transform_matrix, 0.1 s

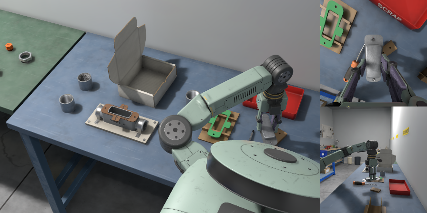R 666 113 95, -1 0 -100, 52 -86 0, 37. Base. Camera -361 -51 1249, 60 33 -72, 44 -90 -5
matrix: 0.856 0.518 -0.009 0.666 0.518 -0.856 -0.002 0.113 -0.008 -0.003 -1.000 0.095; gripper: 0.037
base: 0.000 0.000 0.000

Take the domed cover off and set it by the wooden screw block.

matrix: 0.858 0.514 -0.003 0.686 0.514 -0.858 -0.002 0.086 -0.004 0.000 -1.000 0.081; gripper: 0.001
